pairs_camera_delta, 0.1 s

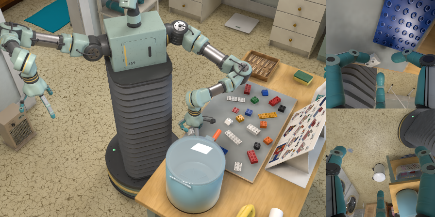R -512 -12 1515, 2 68 73, 96 -21 18, 142, tips 0 -82 147, 71 41 147, -71 41 147. L 148 121 1780, 1 69 72, 22 70 -68, 47, tips 0 32 132, 27 -16 132, -27 -16 132. Base. Camera 1426, -1 -69 -73

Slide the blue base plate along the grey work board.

R: position x=+0 y=+0 z=+0 | L: position x=+16 y=+13 z=-12 rotation rx=-1.4 ry=-11.3 rz=-13.3 grip=+1 thumb thumb_x=+0 thumb_y=+0 thumb_z=+0 index index_x=+0 index_y=+0 index_z=+0 middle middle_x=+0 middle_y=+0 middle_z=+0 | base forward=+0 left=+0 turn_left=+0.0
